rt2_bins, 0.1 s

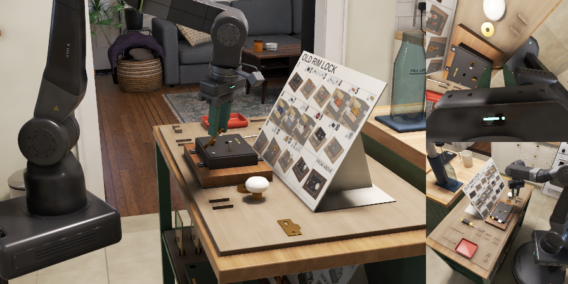R 337 -300 156, -4 16 -99, -97 -26 0, 26. Base. Camera -429 -1302 542, 57 76 -31, 80 -61 -2

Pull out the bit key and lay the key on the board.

0 121 120 126 142 130 111 209 128 128 128
